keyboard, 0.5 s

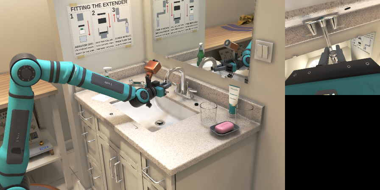R 98 629 1542, 69 0 73, -73 -1 69, 23. Base. Camera 733, -2 41 91, 100 6 0

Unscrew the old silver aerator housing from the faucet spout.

> a1 e18 x23
